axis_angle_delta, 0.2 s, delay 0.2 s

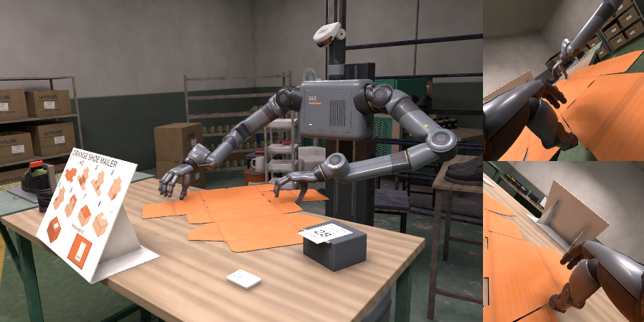R 662 -367 814, 43 4 -90, 90 10 43, 64, tips 16 7 123, 27 87 125, 6 87 125, -16 87 121. L 423 -8 804, 23 -39 -89, -47 75 -46, 64, tips 16 -6 124, 27 -87 125, 6 -87 125, -16 -87 121. Base. Camera 1584 753 1239, -75 -63 -21, -64 77 -4

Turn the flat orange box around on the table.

right position: -6.2 1.1 -0.9; rotation: -0.03 0.49 0.87 4.3; gripper: 7.5; thumb: 0.1 -1.1 -0.1; index: 0.0 0.0 0.0; middle: 0.0 0.0 0.0; ring: 0.0 0.0 0.0
left position: 5.3 5.5 0.4; rotation: 0.03 0.00 1.00 8.3; gripper: 6.3; thumb: 0.0 -0.2 0.0; index: 0.0 0.0 0.0; middle: 0.0 0.0 0.0; ring: 0.0 0.0 0.0
base: 0.0 0.0 0.0
